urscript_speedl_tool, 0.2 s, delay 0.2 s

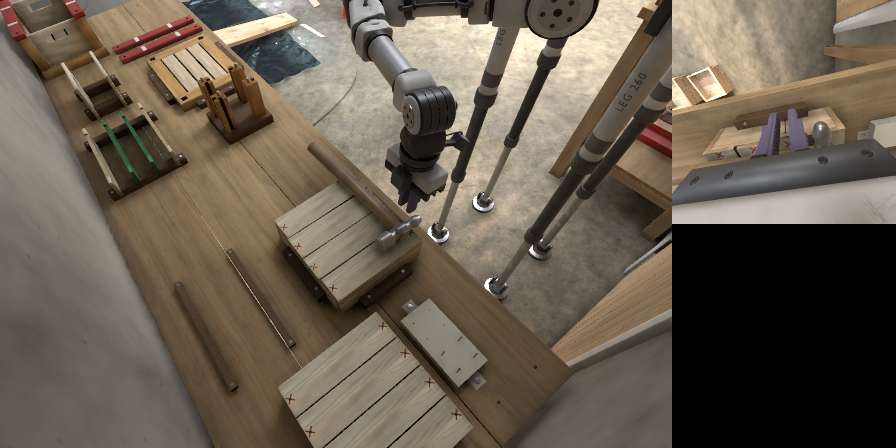R 101 618 443, -6 100 -5, 60 0 -80, 13. Base. Camera 686, -6 84 54, 100 7 0

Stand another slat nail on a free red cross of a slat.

speedl(in_tool([-0.029, 0.000, 0.012, 0.00, 0.00, 0.00]), a=5)
rq_move(223)
set_base([0.000, 0.000, 0.00])
